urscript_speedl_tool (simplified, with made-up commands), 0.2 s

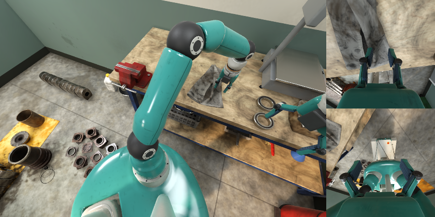R 330 332 117, 0 100 0, 36 0 -93, 96. L 312 527 439, 6 100 8, 81 0 -59, 40. Camera 595, 0 86 50, 100 0 0

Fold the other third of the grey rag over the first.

right: speedl(in_tool([0.000, 0.000, 0.000, 0.00, 0.00, 0.00]), a=5)
right: rq_move(0)
left: speedl(in_tool([-0.172, 0.122, -0.005, 0.00, -0.24, -0.07]), a=5)
left: rq_move(148)
